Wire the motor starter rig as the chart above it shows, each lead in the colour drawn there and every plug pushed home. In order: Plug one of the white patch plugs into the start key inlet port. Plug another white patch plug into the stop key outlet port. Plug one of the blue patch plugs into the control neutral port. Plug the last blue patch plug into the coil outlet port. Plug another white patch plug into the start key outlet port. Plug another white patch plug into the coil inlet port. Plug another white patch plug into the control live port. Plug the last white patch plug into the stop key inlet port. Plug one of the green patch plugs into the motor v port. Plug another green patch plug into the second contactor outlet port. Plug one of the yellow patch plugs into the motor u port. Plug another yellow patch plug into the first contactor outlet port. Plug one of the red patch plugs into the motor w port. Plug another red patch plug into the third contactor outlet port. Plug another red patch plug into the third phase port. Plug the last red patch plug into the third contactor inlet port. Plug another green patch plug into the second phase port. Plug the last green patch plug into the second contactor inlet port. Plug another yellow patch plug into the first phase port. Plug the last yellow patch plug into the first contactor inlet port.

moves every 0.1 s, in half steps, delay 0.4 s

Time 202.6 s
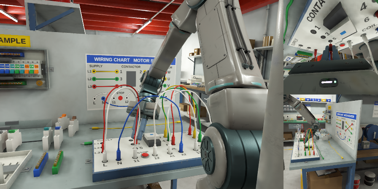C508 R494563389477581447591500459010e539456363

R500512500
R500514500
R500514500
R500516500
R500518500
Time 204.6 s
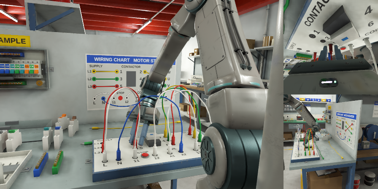C508 R493567388476581446591500460024e539458366

R506476515
R512466522
R513458528
R513452532
R509452535502504498500
R497460535507514495500
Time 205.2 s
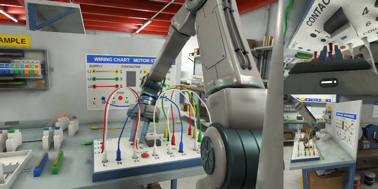C508 R494564390476581447591500460024e540457365

R485468535515526492500
R478476538519536489500
R474482539520544485500
R472488539522550482500
R471492537523556478500
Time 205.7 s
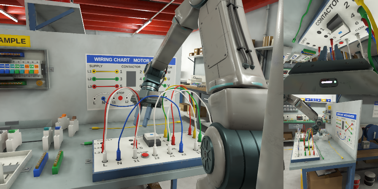C508 R496553398475583450589500455024e541455362

R471496535520562475500
R468498531516566471500
R469502525513568470500
R471504519511572468500
R470506513505574467500
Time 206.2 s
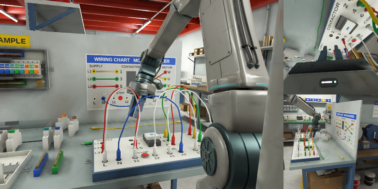C508 R489548408473594478564500423024e538452352

R469508511501576467500
R471510507497580466500
R470510501493582467500
R467512499487582468500
R467514497481584471500
